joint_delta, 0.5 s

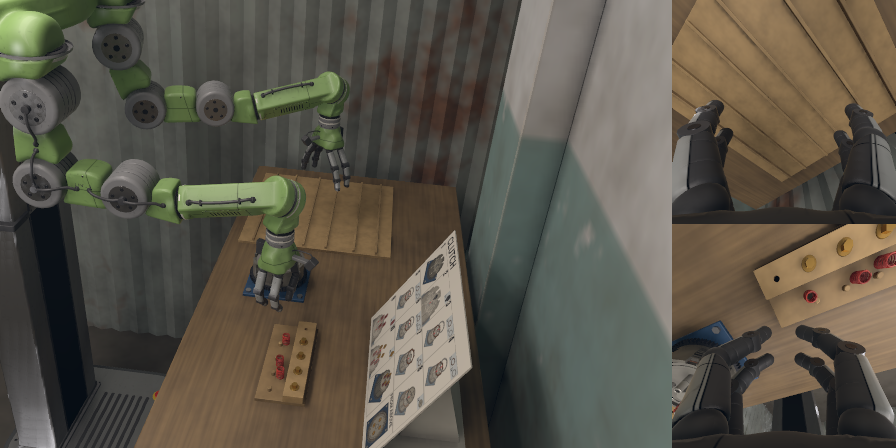R joints 0 -4 80 25 136 125 -113, 547 -193 78, -1 1 -100, -36 -93 0, 26, tips 18 -21 147, 18 21 147, -18 20 146, -18 -21 146. L joints 16 19 61 25 48 -132 -12, 593 342 122, 0 0 -100, -71 71 0, 126, tips 18 76 146, 18 -76 146, -18 -71 147, -18 72 147. Torso joints 760. Base. Camera 716 -1354 975, -4 86 -51, 99 9 8

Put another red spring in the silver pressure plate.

R557544442472540428430501t500500500i500500500m500500500r500500500 L500498497502497504497500t500500500i500499499m500500500r500500500 T503 B500500500
